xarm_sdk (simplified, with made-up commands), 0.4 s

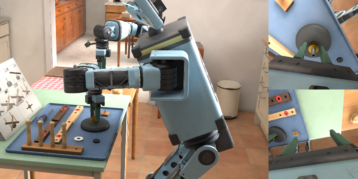R 399 -296 203, 0 0 -100, 0 -100 0, 110. L 375 3 53, 0 0 -100, -59 81 0, 43. Base. Camera 46 1662 759, 8 -95 -32, -99 -10 4
right.set_servo_cartesian([398.7, -295.7, 202.6, -179.7, 0.1, 0.0])
right.set_gripper_position(850)
left.set_servo_cartesian([375.3, 3.1, 53.5, 179.9, 0.0, -143.8])
left.set_gripper_position(334)
base.move(0.0, 0.0, 0.0)

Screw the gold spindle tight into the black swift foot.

right.set_servo_cartesian([399.0, -295.9, 202.7, -179.7, 0.0, 0.0])
left.set_servo_cartesian([375.2, 3.1, 53.0, 179.9, 0.0, -143.8])
left.set_gripper_position(221)
base.move(-0.1, -0.1, 0.0)
